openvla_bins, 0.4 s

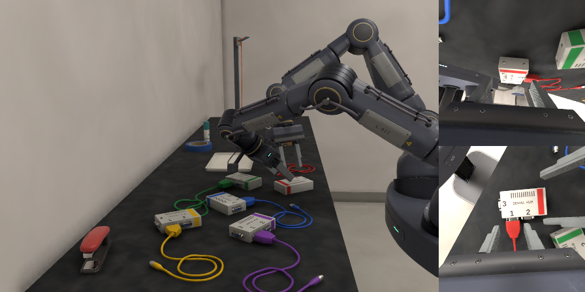R 222 59 1357, 18 98 -9, -90 13 -41, 46. L 180 79 1276, 66 60 44, -43 -18 89, 74. Camera 426, -3 -97 -22

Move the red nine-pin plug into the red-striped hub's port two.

128 158 133 128 130 128 14 128 157 134 129 128 129 79
